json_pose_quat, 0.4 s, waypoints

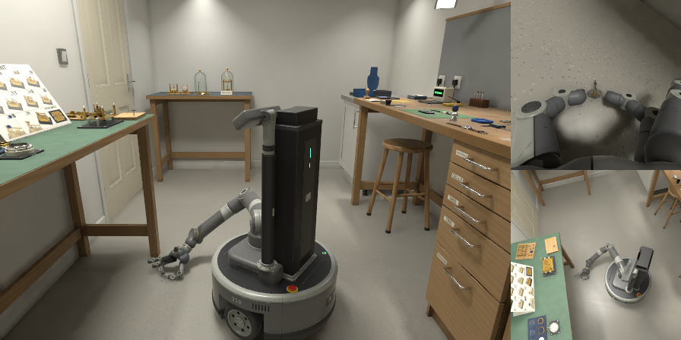R 606 163 15, 9 83 -55, 98 1 18, 30, tips 0 -28 158, 30 125 157, 0 25 161, -30 124 157. Base. Camera -704 1201 1130, 53 -79 -30, -83 -56 0
{"arm": {"position": [0.606, 0.163, 0.015], "rotation": [0.276, -0.589, -0.655, -0.384], "gripper": 0.030, "thumb": [0.000, -0.028, 0.158], "index": [0.030, 0.125, 0.157], "middle": [0.000, 0.025, 0.161], "ring": [-0.030, 0.124, 0.157]}, "base": [0.000, 0.000, 0.000]}

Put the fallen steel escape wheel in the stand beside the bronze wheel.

{"arm": {"position": [0.606, 0.165, 0.013], "gripper": 0.029, "index": [0.030, 0.124, 0.157], "middle": [0.000, 0.025, 0.160]}}
